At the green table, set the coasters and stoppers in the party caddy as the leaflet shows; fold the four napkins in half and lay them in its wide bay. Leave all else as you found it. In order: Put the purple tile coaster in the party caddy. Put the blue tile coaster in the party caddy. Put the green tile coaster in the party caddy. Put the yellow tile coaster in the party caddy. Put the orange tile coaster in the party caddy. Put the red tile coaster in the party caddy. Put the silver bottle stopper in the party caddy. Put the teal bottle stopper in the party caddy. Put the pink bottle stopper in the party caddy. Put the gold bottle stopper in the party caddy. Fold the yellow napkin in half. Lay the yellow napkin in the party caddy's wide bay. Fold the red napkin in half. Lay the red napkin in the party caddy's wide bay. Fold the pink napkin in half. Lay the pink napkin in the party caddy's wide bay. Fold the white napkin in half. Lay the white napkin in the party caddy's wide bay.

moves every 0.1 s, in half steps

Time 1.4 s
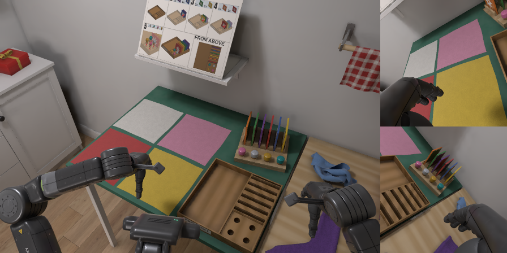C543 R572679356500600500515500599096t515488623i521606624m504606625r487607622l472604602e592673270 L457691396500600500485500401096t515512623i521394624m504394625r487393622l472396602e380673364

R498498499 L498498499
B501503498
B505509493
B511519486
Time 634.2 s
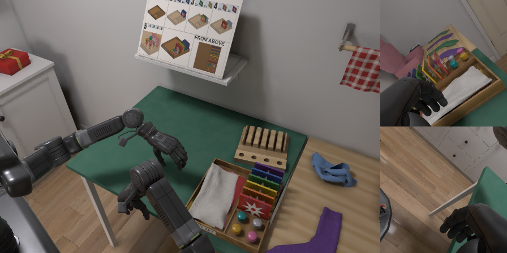C543 R451713379518598490414521547060t515509624i521584625m504584625r487585622l473587610e505692319 L476711427524596486416528546060t514491624i521416625m504416625r488415622l472413609e374690427

R527500504t501507500i500497500m500498500
R539500505499500497500t500503500
R552502507t500503500i500498500m500499500r500497500l500497500
R562502509499500497500t500509500i500495500m500497500r500494500l500494500
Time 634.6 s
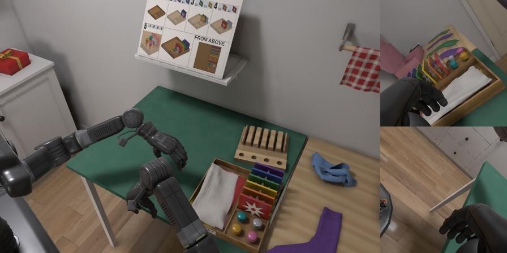C543 R458713381520597489414522547053t515514624i521581625m504582625r487582622l473584610e508690317 L476711428524596486416528546060t514491624i521416625m504416625r488415622l472413609e374690427

R572502512499500497500t500504500m500495500r500495500l500497500
R575502513498500495500t500504500i500495500m500495500r500495500l500497500
R574502513t500501500i500496500m500495500r500496500l500497500
R572502512499500497500i500499500m500499500r500495500l500494500
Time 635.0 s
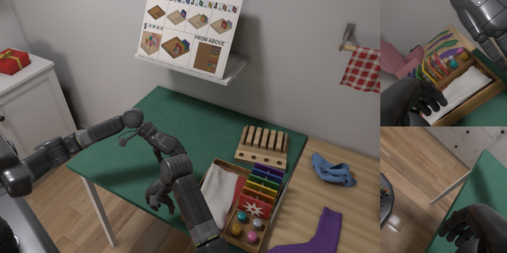C543 R473714384522597488415525546042t515519624i521576625m504577626r487576622l473579610e511687314 L476711427524596486416528546060t514491624i521416625m504416625r488415622l472413609e374690427

R572504512499498497500t500508499i500496499m500498499r500496500l500495500
R571506509500498496500t500503500i500496500m500495500r500496500l500498500
R564508506500500496500t500503500i500496500r500497500l500497500
R557508505499500497500t500502500i500497500m500495500r500497500l500496500
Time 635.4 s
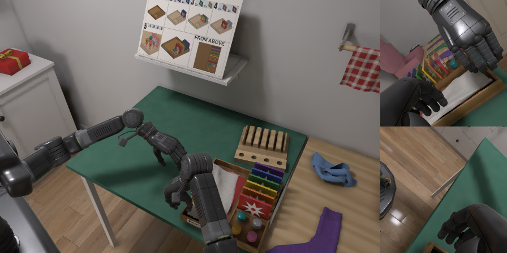C543 R488716386524596488415527546034t515523624i521571625m504572625r487571622l473574610e514685312 L476711428524596486416528546060t514491624i521416625m504416625r488415622l472413609e374690427

R549512503499500497500t500499500i499500500m500499500
R547516500499500497500t500505499i500497499m500499499r500498500l500497500
R541520497499500497500t500500501i500499500m500498500
R539520496t500503500i500497500m500495500r500498500l500498500
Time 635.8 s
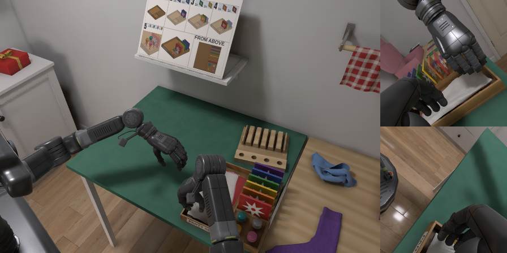C543 R498719387525596486416529545028t515526624i521569625m504570625r487568622l473570610e515684312 L476711427524596486416528546060t514491624i521416625m504416625r488415622l472413609e374690427

R539520496499500497500i500498501
R539520496t500503500i500497500r500498500l500498500
R537518495t500502500i500501500m501500500
R535516496501500498500t500508498i500497499m500498499r500498500
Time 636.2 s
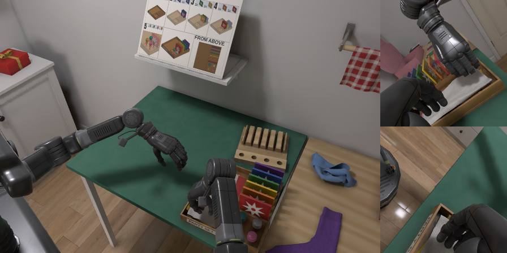C543 R506724387526595486416530545023t515528624i521567625m504566625r487566622l472568610e515684310 L476711427524596486416528546060t514491624i521416625m504416625r488415622l472413609e374690427

R530514497t499500500i500501500m500500501r500499500
R526512497499500497500t500506499i500496500m500498500
R517508497t501511497i500493499m500497499
R510502498t500498501i500501501m500499500
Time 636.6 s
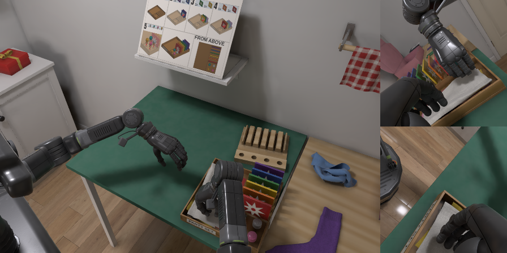C543 R512726386527595485416531545013t515535623i521563625m504564625r487565622l472568610e515684310 L476711427524596486416528546060t514491624i521416625m504416625r488415622l472413609e374690427

Ri500501501
R501498498
hold
hold
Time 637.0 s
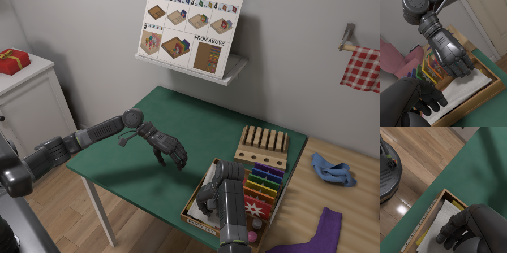C543 R512727387528595485416531545020t515530624i521564626m504564625r487565622l472568610e515684310 L476711427524596486416528546060t514491624i521416625m504416625r488415622l472413609e374690427

R499502497
R499504497
R498510499
R498512499
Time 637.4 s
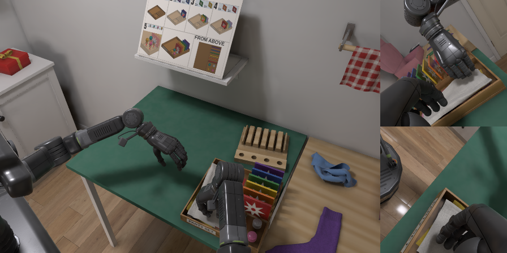C543 R512728387528595485416531545020t515530624i521564626m504564625r487565622l472568610e515684310 L476711427524596486416528546060t514491624i521416625m504416625r488415622l472413609e374690427

R496514498
R499512497
R499510497
R501506498
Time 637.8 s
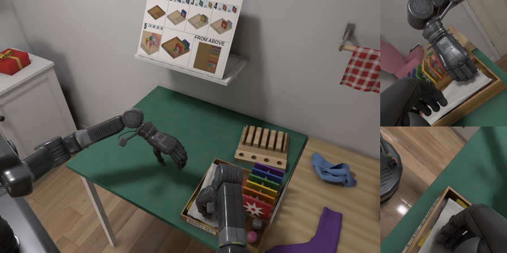C543 R512731387528595485416531545020t515530624i521564626m504564625r487565622l472568610e515686310 L476711427524596486416528546060t514491624i521416625m504416625r488415622l472413609e374690427

R501504498
R502504496
R502504496
R504502495
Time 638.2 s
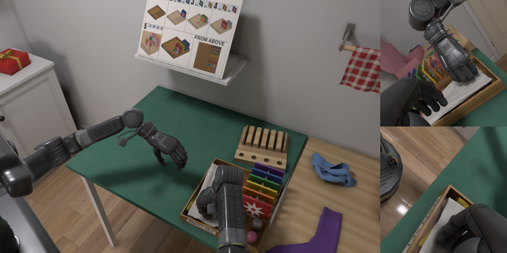C543 R512732387528595485416531545020t515530624i521564626m504564625r487565622l472568610e514686310 L476711427524596486416528546060t514491624i521416625m504416625r488415622l472413609e374690427

R504500495
R504498495
R504498495
R504498495
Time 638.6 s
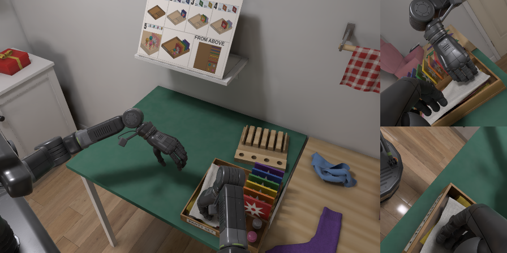C543 R513732386528595485416531545020t515530624i521564626m504564625r487565622l472568610e515686310 L476711427524596486416528546060t514491624i521416625m504416625r488415622l472413609e374690427

R504498495
R504498495
R505498494m500501500
R505498494
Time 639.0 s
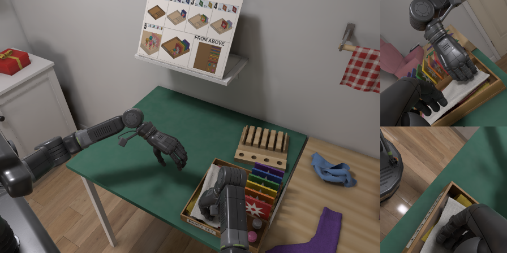C543 R514732386528595485416531545020t515529624i521564626m504565625r487565622l472568610e515686309 L476711427524596486416528546060t514491624i521416625m504416625r488415622l472413609e374690427

hold
R502498496
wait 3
Rm500499500
R501498498
R504498497
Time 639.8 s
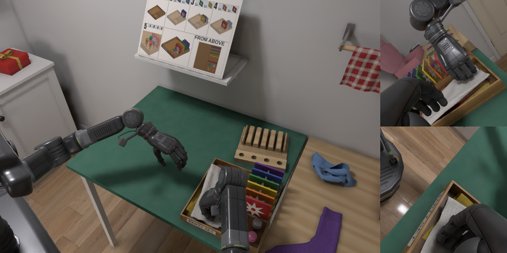C543 R515732385528595485416531545020t515529625i521564626m504564625r487565622l472568610e515686309 L476711427524596486416528546060t514491624i521416625m504416625r488415622l472413609e374690427

R505498498
R506498496
R504498495
R504498495
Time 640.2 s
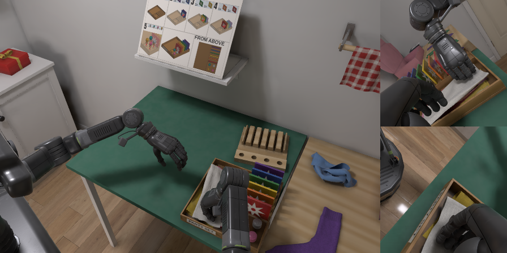C543 R516732385528595485416531545020t515529625i521564626m504564625r487565622l472568610e515686309 L476711427524596486416528546060t514491624i521416625m504416625r488415622l472413609e374690427

R505498498
R505496498
R504494497
R502492496
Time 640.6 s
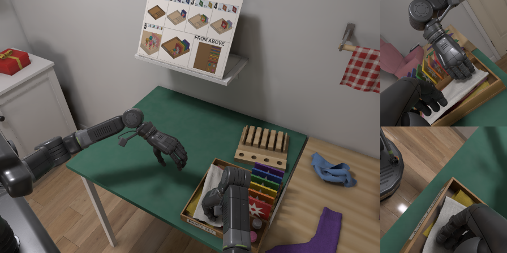C543 R517732385528595485416531545020t515529625i521564626m504564625r487565622l472568610e515686309 L476711427524596486416528546060t514491624i521416625m504416625r488415622l472413609e374690427

R499490497t500499500m500501500
R498486499
R498482499t500498500i500502500m500502500r500502500l500502500
R496478498
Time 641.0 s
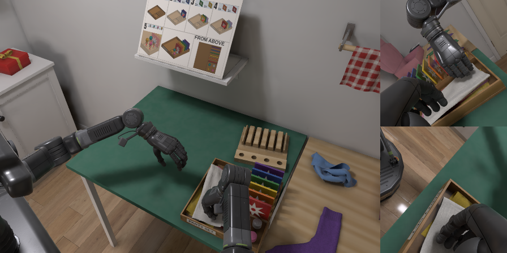C543 R517729385528595485416531545023t515528625i521565626m504566625r487566622l472568610e516685309 L476711427524596486416528546060t514491624i521416625m504416625r488415622l472413609e374690427

R496474498t500498500i500502500m500502500r500502500
R496472500t500497500i500503500m500503500r500503500l500502500
R496472500t500498500i500502500m500502500r500502500
R496478500t500498500i500502500m500502500r500502500l500502500
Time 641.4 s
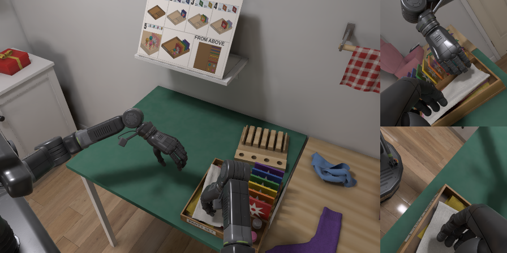C543 R516724385528595485416531545028t514525625i521568626m504568625r487569622l472571610e516683309 L476711427524596486416528546060t514491624i521416625m504416625r488415622l472413609e374690427

R498484499
hold
hold
hold
R497494496t501499500i500501500m500501500r500501500l500501500
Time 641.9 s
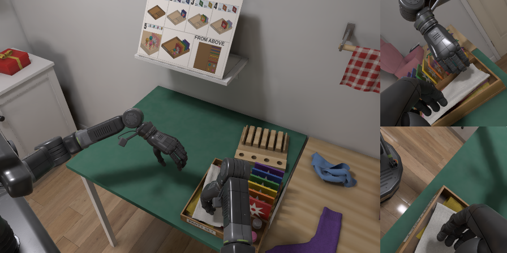C543 R516723386528595485416531545030t514525625i521569626m504569625r487570622l472571610e516682310 L476711427524596486416528546060t514491624i521416625m504416625r488415622l472413609e374690427

R493490497t501498500i500502500m500502500r500502500l500502500
R484482497501500503500i500503500m500502500r500502500l500503500
R476476495503500504500t500498500i500502500
R469468496503500504500t500496500i500503500m500503500r500503500l500503500
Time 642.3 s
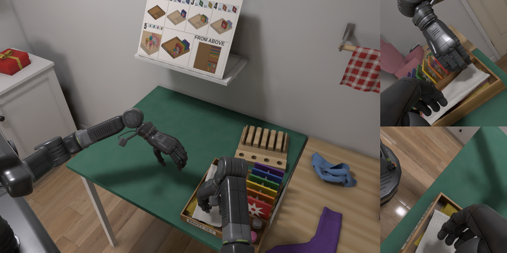C543 R512719385526596487416529545034t515523624i521572626m504571625r487572622l472574610e517682309 L476711427524596486416528546060t514491624i521416625m504416625r488415622l472413609e374690427

R462462496502500505500t500498500i500501500m500502500r500502500l500501500
R456462495502502505500t500495500i500505500m500505500r500505500l500505500e504492500
R449466491502502505500t500498500i500502500m500502500r500502500l500502500
R443472489503502504500t500494500i500506500m500506500r500506500l500506500
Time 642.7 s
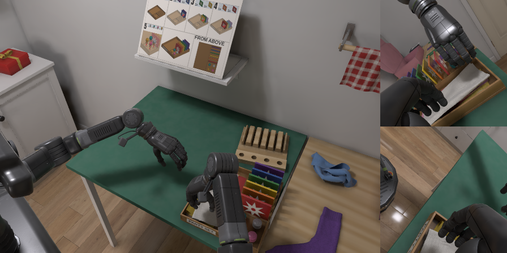C543 R502712384523597488415526546042t515518624i521575626m504576625r487576622l472578610e518681309 L476711427524596486416528546060t514491624i521416625m504416625r488415622l472413609e374690427

R435476487503502504500t500498500i500501500m500501500r500501500l500501499
R432482486501504503500t500494500i500506500m500506500r500506500l500506499
R430486485500506504500t500498500i500501500m500501500r500501500l500501500
R428488484t500494500i500506500m500506500r500507500l500507500
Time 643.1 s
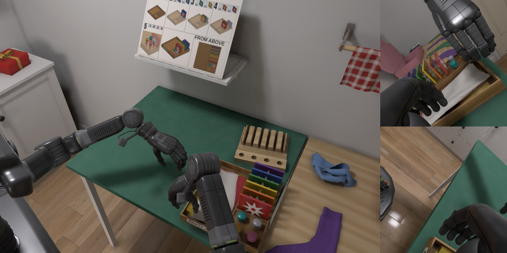C543 R488709382520597488416524549051t515514625i521580626m504580626r487580622l472583609e517683309 L476711427524596486416528546060t514491624i521416625m504416625r488415622l472413609e374690427

R424488482503504504500t500498500i500501500m500501500r500502500l500501500
R424488482503506504500t500493500i500507500m500506500r500507500l500506500
R426488483t500498500i500502500m500502500r500501500l500501500
R436490485501504503500t500494500i500506500m500506500r500505500l501502500
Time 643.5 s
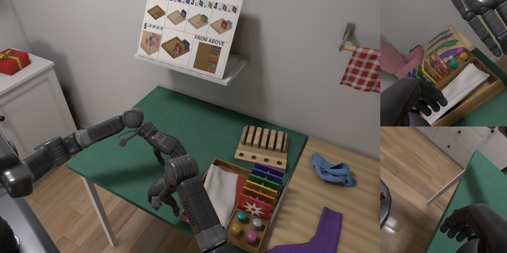C543 R472707379519598489417522552061t515509625i521585626m504585626r487586622l472587609e514686310 L476711427524596486416528546060t514491624i521416625m504416625r488415622l472413609e374690427

R449492487501504503500t500498500i500502500m500503500r500502500l501502500
R465494490t500496500i500504500m500504500r500504500l501502500
R477496492l500503499
R489496495
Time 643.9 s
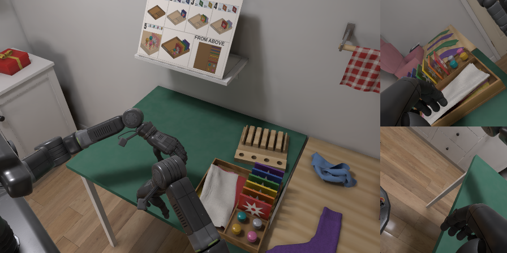C543 R466706377517598489418521554069t515505625i521589626m504589626r487590622l473590609e513687312 L476711427524596486416528546060t514491624i521416625m504416625r488415622l472413609e374690427

hold
hold
hold
hold
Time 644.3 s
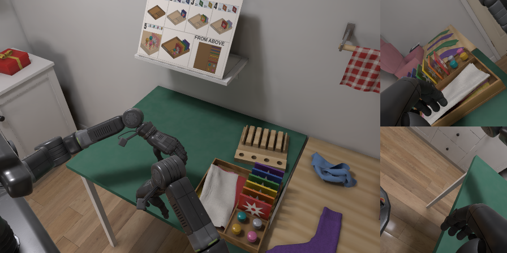C543 R466706377517598489418521554070t515505625i521589626m504589626r487590622l472592608e512687312 L476711427524596486416528546060t514491624i521416625m504416625r488415622l472413609e374690427

hold
hold
hold
hold
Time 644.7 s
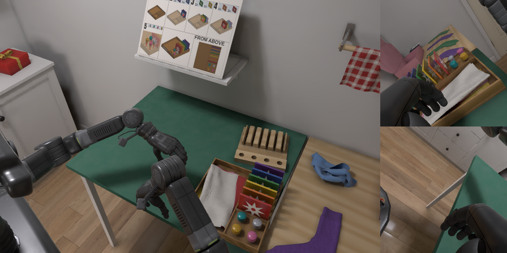C543 R466706377517598489418521554070t515505625i521589626m504589626r487590622l472592608e512687312 L476711427524596486416528546060t514491624i521416625m504416625r488415622l472413609e374690427

done
